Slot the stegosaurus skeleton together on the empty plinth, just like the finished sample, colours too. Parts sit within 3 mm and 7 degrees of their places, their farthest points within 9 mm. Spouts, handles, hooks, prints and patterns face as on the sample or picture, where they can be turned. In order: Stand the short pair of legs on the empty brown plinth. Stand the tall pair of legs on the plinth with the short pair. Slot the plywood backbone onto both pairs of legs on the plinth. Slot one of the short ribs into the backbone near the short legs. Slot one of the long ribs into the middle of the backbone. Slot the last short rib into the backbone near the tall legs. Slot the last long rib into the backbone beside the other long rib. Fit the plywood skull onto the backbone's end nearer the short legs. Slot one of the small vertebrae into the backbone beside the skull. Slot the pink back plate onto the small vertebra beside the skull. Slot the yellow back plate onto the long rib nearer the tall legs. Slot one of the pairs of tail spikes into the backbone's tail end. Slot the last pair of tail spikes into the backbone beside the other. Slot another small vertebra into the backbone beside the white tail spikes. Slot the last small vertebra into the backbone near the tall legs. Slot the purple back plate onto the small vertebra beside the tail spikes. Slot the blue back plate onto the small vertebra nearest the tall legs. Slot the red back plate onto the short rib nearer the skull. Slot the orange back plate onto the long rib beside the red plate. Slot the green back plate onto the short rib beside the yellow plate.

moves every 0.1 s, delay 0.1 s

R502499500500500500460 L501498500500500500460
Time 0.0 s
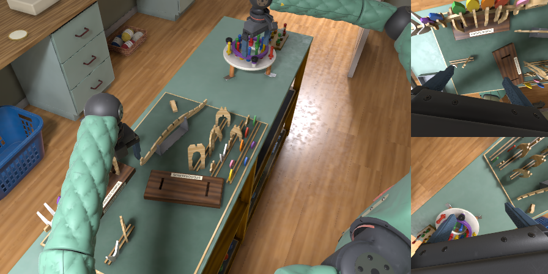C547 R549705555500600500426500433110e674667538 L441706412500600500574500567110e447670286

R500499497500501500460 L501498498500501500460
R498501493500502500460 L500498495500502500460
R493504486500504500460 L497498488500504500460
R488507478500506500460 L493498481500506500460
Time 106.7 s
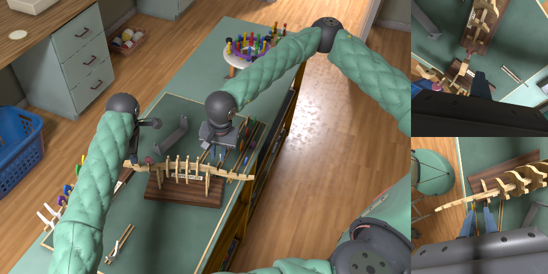C547 R512727439500600500404500528020e604668523 L445721429500600501508501400000e443675304

R528528518500511500500e526520513 L470491468500481500500
R520526514500508500500e520514510 L469488469500481500500
R515529510500506499500 L469490468499480501500
R508527505 L470491468499480501500
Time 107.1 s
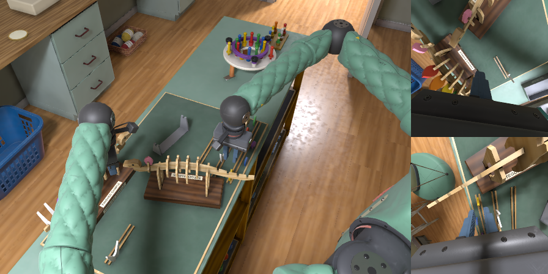C547 R523741446500600500409500542020e617676529 L430717414500600501539500408000e447675288

R503521502500501500500 L470489470500480500500
R502516500 L470490469500480500500e505500482
R502509500 L470490468500481500500e505497484
R502504500 L470489468500481500500
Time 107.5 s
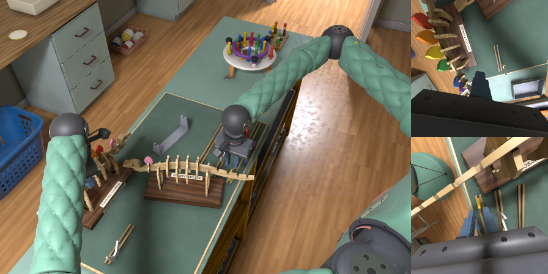C547 R523748447500600500410500543020e618680530 L417713401500600501564500423000e449674279

L471491469499480500500
L470490469499480501500
L470490469500480501500
L471490469500481500500
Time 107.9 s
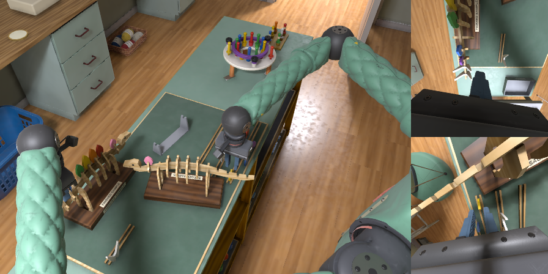C547 R523749447500600500410500543020e618681530 L406711389500600500581500441000e451675273

L471490469500481500500
L472490471499482500500
L475491473499483501500e501497498
L479492477500485501500
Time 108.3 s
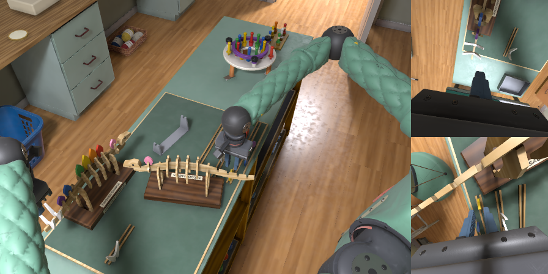C547 R523749447500600500410500543020e618680530 L392707375500600500595500468000e454675267

L482492481500488501500
L486494485500490500500
L489495488500492500500
L493496491500495500500
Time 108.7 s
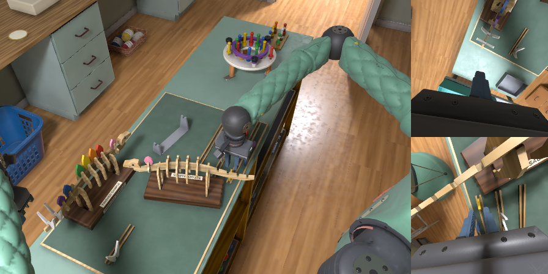C547 R523749447500600500410500543020e618680530 L386705369500600500598500481000e455675265

L497496495500497500500
L500497498
hold
hold
hold
